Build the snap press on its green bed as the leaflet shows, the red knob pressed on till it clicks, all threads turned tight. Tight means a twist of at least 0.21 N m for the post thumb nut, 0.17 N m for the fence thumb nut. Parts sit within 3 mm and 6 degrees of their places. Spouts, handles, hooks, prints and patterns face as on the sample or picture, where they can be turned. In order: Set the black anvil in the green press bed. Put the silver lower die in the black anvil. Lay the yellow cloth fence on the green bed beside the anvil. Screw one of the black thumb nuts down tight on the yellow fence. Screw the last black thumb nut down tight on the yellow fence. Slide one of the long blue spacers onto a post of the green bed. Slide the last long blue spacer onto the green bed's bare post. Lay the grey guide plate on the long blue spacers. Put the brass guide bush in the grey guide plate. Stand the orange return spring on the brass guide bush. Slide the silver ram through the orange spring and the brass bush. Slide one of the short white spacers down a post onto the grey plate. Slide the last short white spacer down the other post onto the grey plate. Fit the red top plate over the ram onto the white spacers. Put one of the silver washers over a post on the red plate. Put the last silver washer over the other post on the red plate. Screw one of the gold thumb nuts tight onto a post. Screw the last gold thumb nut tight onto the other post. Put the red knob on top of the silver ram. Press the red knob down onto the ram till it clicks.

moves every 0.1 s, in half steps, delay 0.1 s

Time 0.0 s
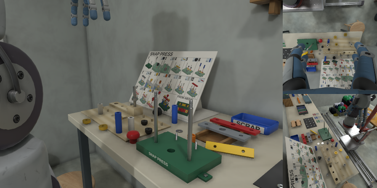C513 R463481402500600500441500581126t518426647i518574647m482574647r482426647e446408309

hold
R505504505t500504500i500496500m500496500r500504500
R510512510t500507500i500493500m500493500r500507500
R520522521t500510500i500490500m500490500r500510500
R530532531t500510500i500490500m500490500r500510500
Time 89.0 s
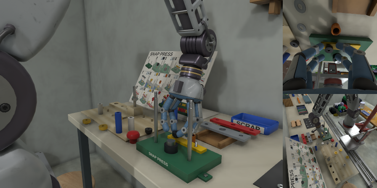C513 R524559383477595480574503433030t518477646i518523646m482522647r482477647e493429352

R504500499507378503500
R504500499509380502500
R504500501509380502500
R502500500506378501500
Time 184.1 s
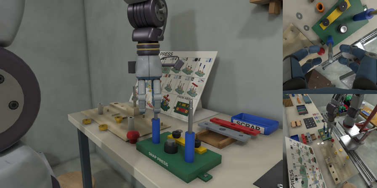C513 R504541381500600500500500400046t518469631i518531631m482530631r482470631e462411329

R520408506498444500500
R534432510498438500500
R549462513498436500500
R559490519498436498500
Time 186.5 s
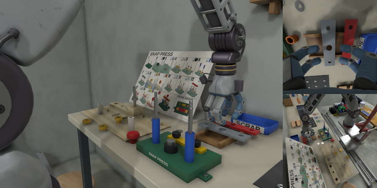C513 R563560398505600503581494559047t518468631i518531631m482531631r482469631e503435352

hold
hold
hold
R498512500
R498524500
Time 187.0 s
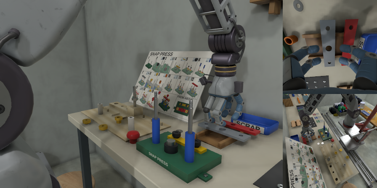C513 R563560398505600503581494559047t518468631i518531631m482531631r482469631e503435352

R498536498
R498536498
R500532500502500500500
R500522500
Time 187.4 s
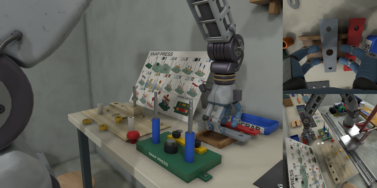C513 R562567398505600503581494559047t518468631i518531631m482531631r482469631e505438354

R500510500
hold
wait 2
Rt500503500i500496500m500496500r500502500
Rt500504500i500495500m500495500r500504500
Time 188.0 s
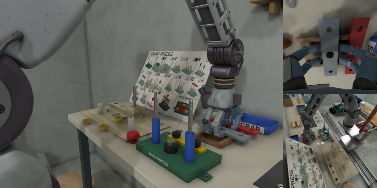C513 R562569398505600504581494559047t518468631i518531631m482531631r482469631e506439355

Ri500495500m500495500
Rt500505500i500495500m500495500r500505500
Rt500505500i500495500m500495500r500506500
Rt500500499i500499499m500499499r500501499
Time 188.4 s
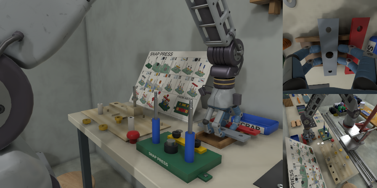C513 R562569398505600504581494559038t518472631i518526631m482527631r482472631e506439355

Rt500503498i500492496m500492496r500508496
Rt500508496i500485493m500485493r500515493
Rt500512495i500481491m500480490r500520490
Rm500482491r500519491
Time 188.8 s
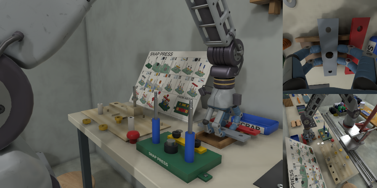C513 R562569398505600504581494559035t518473630i518524630m482525630r482474630e506439355

Rm500482492
hold
hold
R500490500
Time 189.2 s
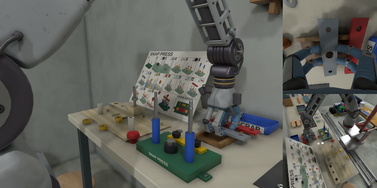C513 R562569398505600504581493559033t518475629i518524630m482524630r482475630e506439354

R498472498
R489448494
R479432486i500481490m500481490r500516494
R460422473
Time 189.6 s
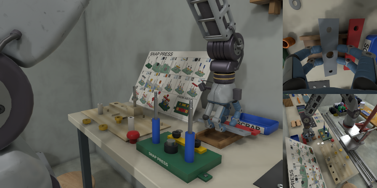C513 R562564397505600504581494559032t518476629i518524631m482525631r482476629e504436353

R446420464
R430426454
R425434451
R421440448
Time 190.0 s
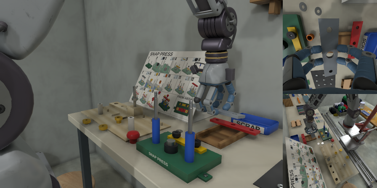C513 R552549391505600504581493559032t518476629i518524631m482525631r482476629e491424344

R421440448
R421440448498500500500
R423440450t500508498i500481489m500481489r500515495
R425444451
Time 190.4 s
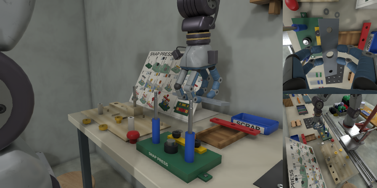C513 R536536380506600504581493559032t518476629i518524631m482525631r482476629e475414332

R428450453
R437468459
R451486469
R472506481
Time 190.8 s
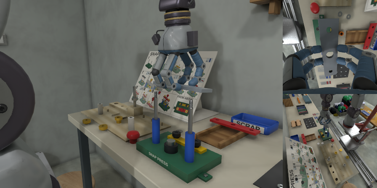C513 R521527371506600504581493559032t518476629i518524631m482524631r482476629e459409319

R486514490
hold
R500504500
hold
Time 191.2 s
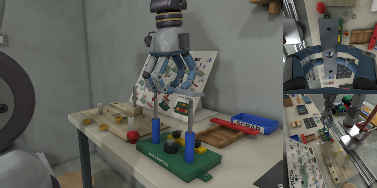C513 R517528368505600504581494559033t518476629i518524631m482524631r482476629e456408317

hold
hold
R500500500502500498500
R500504498507500493500
R498508498512500488500
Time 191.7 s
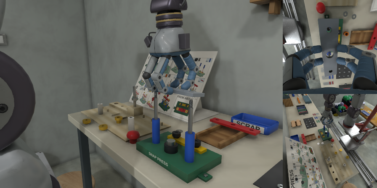C513 R517529368505600504581494559033t518476629i518524631m482524631r482476629e456408317

R498510498513500485500
R498510500510500488500
R500510500i500481488r500515495
R500510500
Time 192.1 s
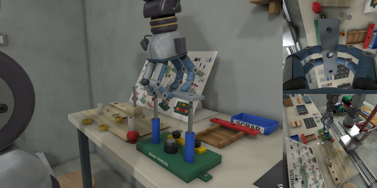C513 R517530368514598512580482558033t518476629i518524631m482524631r482476629e453408314

R500510500
R500510500
R500512500
R500512500
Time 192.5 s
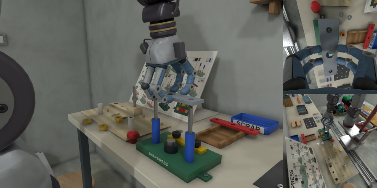C513 R517533369515598512580481558033t518475629i518524631m482524631r482475630e454408315

R500510500
R500510500
R500510500
R500512500
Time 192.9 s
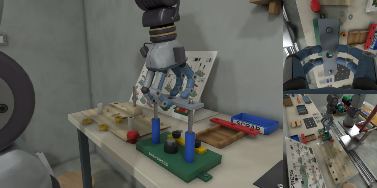C513 R517535368515598512579481558033t518475629i518524631m482524631r482475630e455408316

R500512500
R500508500
hold
hold
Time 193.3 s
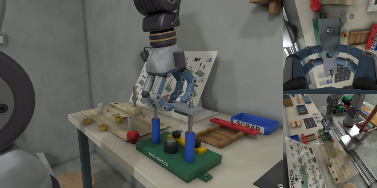C513 R517537369515598512580481558033t518475629i518524631m482524631r482475630e457409318

R500510500
R500522500
R500538500
R500544498
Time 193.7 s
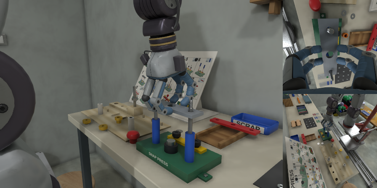C513 R517540369515598512580481558033t518475629i518524631m482524630r482475630e458409319

R500546500
R500540500
R500530500
R500518500
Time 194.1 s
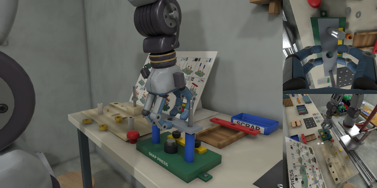C513 R517549368515598512580481558033t518475629i518524631m482524630r482475630e465410324

R500508500t500508498i500480487m500481488r500515496
hold
hold
Rt500505499i500490495m500490495r500508498
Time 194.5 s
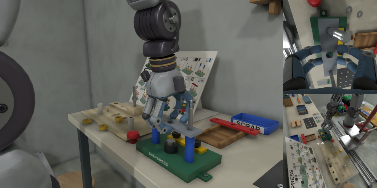C513 R517550368515598512580481558033t518475630i518524630m482524630r482475630e467411326

R500502500t500501500i500500501m500500501r500501500
Rt500500499
Rt500499500i500501500m500501500r500499500
Rt500499500
Rt500498500i500502500m500502500r500499500
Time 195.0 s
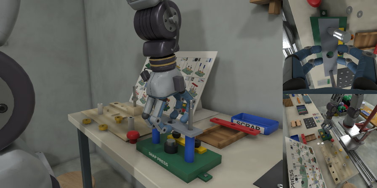C513 R517550368515598512580481558035t518474630i518525631m482525630r482474630e466411326

Rt500494501i500506500m500506500r500495500
Rt500493501i500508500m500508500r500494500
Rt500497500m500506500
Ri500502500m500502500r500498500
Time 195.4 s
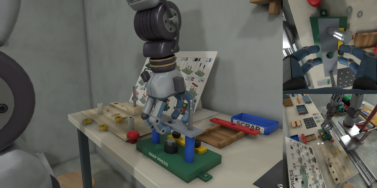C513 R517551368515598512580481558047t518468630i518531630m482531630r482469630e467411326

R500494500t500501500
R498480502
R494466509
R485458525
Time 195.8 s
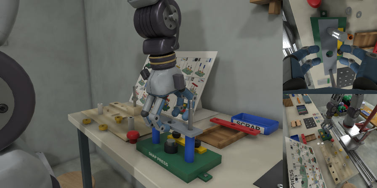C513 R517548369515598512580481558047t518469630i518532630m482532630r482468630e465411325

R472464544498504502500
R458478565497510505500
R448494581497514505500
R444510590495516507500
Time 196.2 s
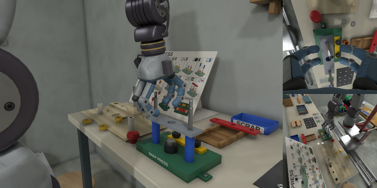C513 R511542379514599510582483554047t518469630i518532630m482532630r482468630e460410324

R442520591496518509500
R442524593496520509500
R442524591496522509500
R442526593496522511500
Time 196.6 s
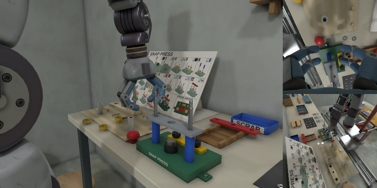C513 R499546397510599505589489544047t518469630i518532630m482532630r482468630e462412336

R442524591498522511500
R442524591498520511500
R444526588498518509500
R445532586498516509500
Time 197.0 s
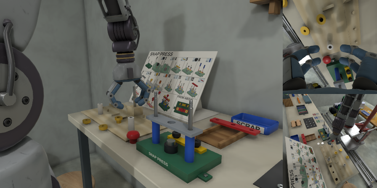C513 R487551415504600501595496530047t518469630i518532630m482532630r482468630e463418352

R450534577499512506500
R459538563
R471536542502502502500
R486530523
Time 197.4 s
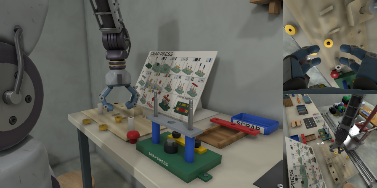C513 R478558429500600499597500523047t518469630i518532630m482532630r482468630e462425365

R496520509
hold
hold
hold
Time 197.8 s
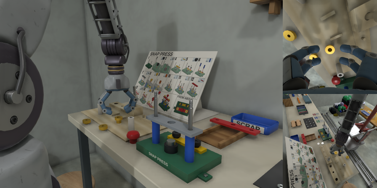C513 R477562431500600500597500523047t518469630i518532630m482532630r482468630e461428370

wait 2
R500510500500506500500t500502500i500497500m500497500r500503500
R500522498500512500500t500506500i500493500m500493500r500507500
R500534498498514500500t500507500i500490500m500490500r500510500
R500538498500512500500i500495500m500495500r500505500
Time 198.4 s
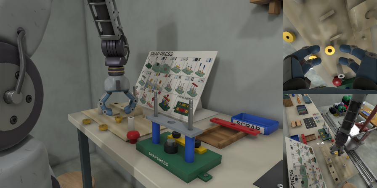C513 R477563431500600500598500519042t518471630i518529630m482530630r482471630e462429371

R502534500500508500500t500503500i500495500m500495500r500505500
R500522500
Rt500502500
R500502500t500502500
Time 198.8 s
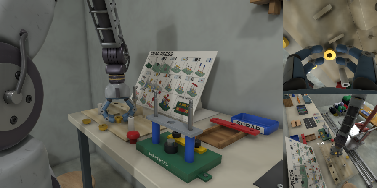C513 R477570431500600500599500513030t518476630i518522630m482522630r482478630e463432375

Rt500501499i500495498m500495498r500505498
Rt501500500i500500501m500500501r500500501
Rt500501500i500498500m500498500r500502500
Rt500503501i500498501m500499501r500502501
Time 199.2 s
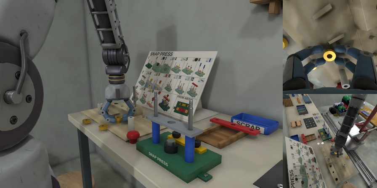C513 R477570431500600500599500513026t518478630i518520630m482520630r482480630e463432375

Rt500505500i500495500m500495500r500505500
Rt500505500i500495500r500505500
Rt500504500i500495500m500495500r500505500
Rt500503500i500495500m500495500r500505500
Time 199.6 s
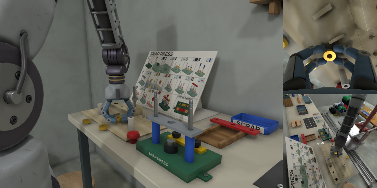C513 R477570431500600500599500513016t518483630i518515630m482516630r482485630e463432375

Rt500503500i500495500m500495500r500505500
Rt500504500i500495500m500495500r500505500
Rt500504500i500500499m500495500r500500499
Rt500504500i500501500m500498500r500499500
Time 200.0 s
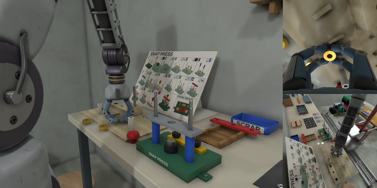C513 R477570431500600500599500513007t518487631i518510631m482511631r482490631e463432375

Rt500500499i500497499m500498499r500503499
Rt500503497i500490495m500493495r500510495
Rt500506495i500485491m500488492r500515491
Rt500508495i500486491m500487492r500515491
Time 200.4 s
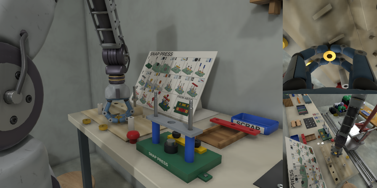C513 R477570431500600500599500513004t518488630i518508630m482508629r482492630e463432375

Rt500508496i500488493m500489494
Ri500490495
Rm500489494
Rt500507497i500489495r500513494
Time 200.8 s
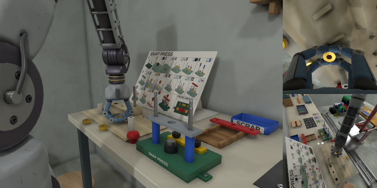C513 R477570431500600500599500513000t518492628i518504628m482505628r482494628e463432375

R500498500m500489494
R500486500
R500468500t500507496i500488493m500487493r500514492
R500444500
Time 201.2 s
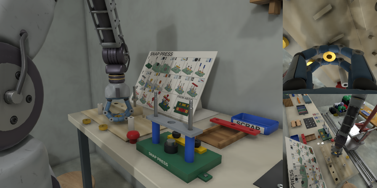C513 R477568431500600500599500513000t518492629i518504629m482505629r482494629e463432374

R502426498
R508408488
R517402474
R530412454t500507496i500488493m500487492
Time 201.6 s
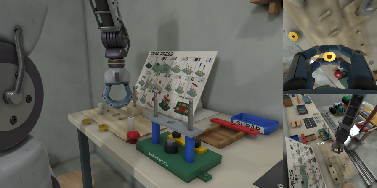C513 R477556430500600500599500514000t518493629i518503629m482505629r482494630e461425365

R542428435
R552446419498502500500
R557456414
R558464411
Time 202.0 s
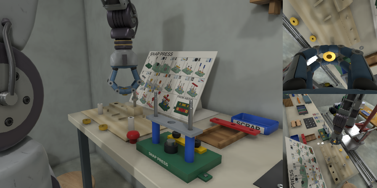C513 R487539416500600500599500513000t519493629i518503629m482504630r482494630e461417349

R558464409
R558466409
R558466409
R558464411
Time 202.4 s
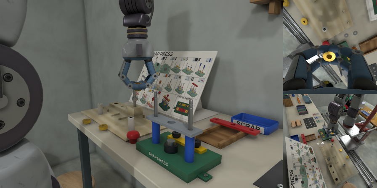C513 R498532398500600500599500513000t519493629i518503629m482504630r482494630e461412335

R558464411
R556468412
R555474414500502500500
R549494425
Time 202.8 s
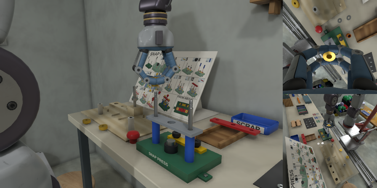C513 R510525380499600500599500513000t519493629i518503629m482504630r482494630e458409323

R541520439
R527552460498500498500
R516574477
R506580491
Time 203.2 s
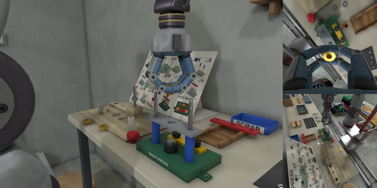C513 R517531369499600500599501512000t519493629i518503629m482504630r482494630e460409320

R503572495
R502552500
R500534500
hold
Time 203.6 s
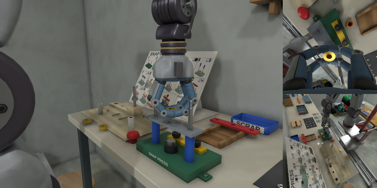C513 R518544368500600500599500512000t519493629i518503629m482504630r482494630e468411327

R500504500
hold
R500500500
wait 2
R500502500498500500500
R500506502496500503500
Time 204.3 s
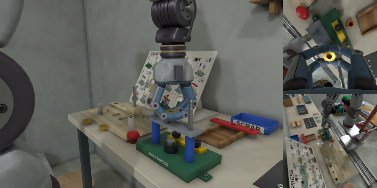C513 R518545368500600500599500512000t519493629i518503629m482504630r482494630e469412328

R500510502496500503500
R500512502
R500512500
R500514500
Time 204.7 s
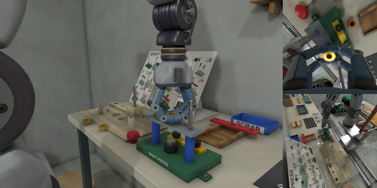C513 R518547368499600498599502512000t519493629i518503629m482504630r482494630e471413329

R500512500
R500508500
hold
hold
Ri500489493m500489492r500514492
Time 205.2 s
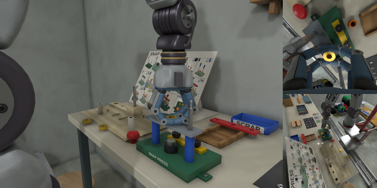C513 R518549368499600498599502512000t519493629i518503629m482504630r482494630e472413331

Rt500500498i500498497m500498496r500504496
R500500500t500491501i500511501m500510500r500491500
Rt500486503i500518502m500516501r500485501
Rt500486503i500518502m500517502r500484501
Rt500489503i500515502m500512502r500488501
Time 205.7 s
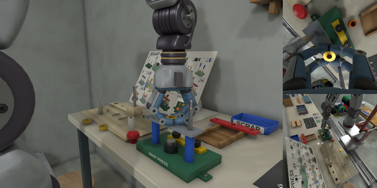C513 R518549368499600498599502512009t519486630i518511629m482512629r482488630e472413330

Rt500492502i500510501m500505501r500496501
Rt500494501i500501500m500501500
R500496500t500494501m500501500
R500482500t500493500i500500499m500504500r500497499
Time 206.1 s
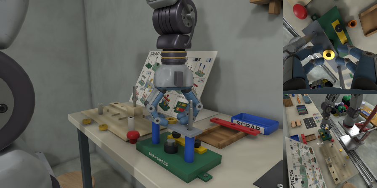C513 R518549368499600498599502512033t519476631i518525631m482522630r482478631e472413330

R502460500498494500500t500497500i500501500m500503500r500497499
R505440503498484498500t500502500
R510436508498470498500t500504500r500499500
R516442517498454498500
